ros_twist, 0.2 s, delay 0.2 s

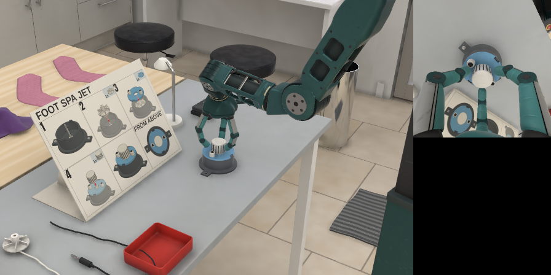R 509 -14 78, 0 1 -100, -48 88 1, 52, tips 0 -34 153, 30 17 152, -30 17 153. Base. Camera -461 1026 899, 61 -62 -50, -71 -71 2

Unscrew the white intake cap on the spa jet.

twist: {linear: {x: 0.001, y: 0.002, z: 0.003}, angular: {x: 0.02, y: -0.02, z: -2.09}}
gripper: {position: 0.052}
thumb: {thumb_x: 0.000, thumb_y: 0.000, thumb_z: 0.000}
index: {index_x: 0.000, index_y: 0.000, index_z: 0.000}
middle: {middle_x: 0.000, middle_y: 0.000, middle_z: 0.000}
cmd_vel: {linear: {x: 0.000, y: 0.000}, angular: {z: 0.00}}
